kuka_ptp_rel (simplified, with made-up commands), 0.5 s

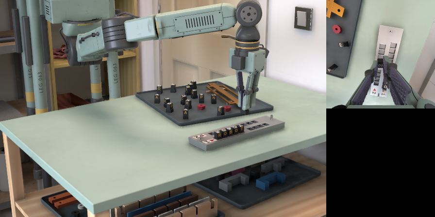R joints 3 107 -89 60 -75 100 -52, 781 300 87, -2 0 -100, 94 35 -2, 12. Torso joints 528. Base. Camera 2009 -460 534, -88 37 -31, 39 92 -2

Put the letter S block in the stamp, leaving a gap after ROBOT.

PTP_REL {A1 -3.92, A2 -0.69, A3 -1.84, A4 -10.06, A5 -1.22, A6 0.59, A7 0.52}
GRIP(8.5)
